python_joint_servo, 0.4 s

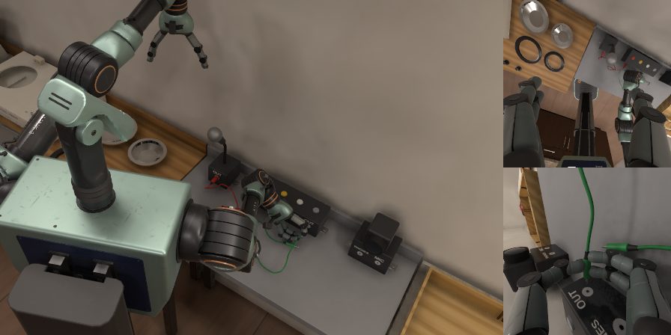R joints 24 1 58 -47 -102 -72, 467 -418 39, -31 -73 -61, 19 58 -79, 3, tips 0 -11 128, 12 9 130, -12 10 130. L joints 111 -21 3 8 -113 113, 623 10 535, 0 0 -100, 0 -100 0, 126, tips 0 75 145, 12 -74 147, -12 -74 147. Torso joints 870. Base. Camera -461 -329 1327, 68 7 -73, 17 -98 7
right.servo_j([0.419, 0.017, 1.011, -0.828, -1.782, -1.260])
right.gripper.move(0.003)
right.move_thumb(0.000, -0.011, 0.128)
right.move_index(0.012, 0.009, 0.130)
right.move_middle(-0.012, 0.010, 0.130)
left.servo_j([1.939, -0.365, 0.060, 0.137, -1.974, 1.966])
left.gripper.move(0.126)
left.move_thumb(0.000, 0.075, 0.145)
left.move_index(0.012, -0.074, 0.147)
left.move_middle(-0.012, -0.074, 0.147)
torso.move(0.870)
base.move(0.000, 0.000, 0.000)

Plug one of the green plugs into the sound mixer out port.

right.servo_j([0.471, 0.028, 0.931, -0.808, -1.762, -1.265])
right.gripper.move(0.000)
right.move_thumb(0.000, 0.004, 0.119)
right.move_index(0.012, -0.005, 0.122)
right.move_middle(-0.012, -0.004, 0.123)
left.servo_j([1.940, -0.365, 0.057, 0.137, -1.973, 1.966])
